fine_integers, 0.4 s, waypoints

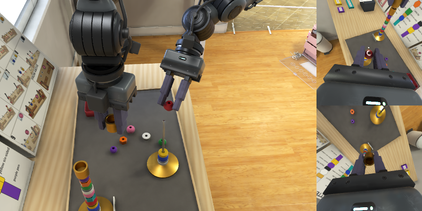R 572 -212 285, 0 0 -100, 67 74 0, 29. L 516 -57 229, 51 -60 -62, -77 -64 0, 28. Base. Camera 973 -292 738, -64 29 -71, 41 91 0
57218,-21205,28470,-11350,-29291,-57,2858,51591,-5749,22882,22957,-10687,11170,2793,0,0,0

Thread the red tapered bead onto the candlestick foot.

57255,-21224,28546,-11352,-29294,-58,0,53462,-7838,22508,22964,-10685,11199,1883,2,-17,-1
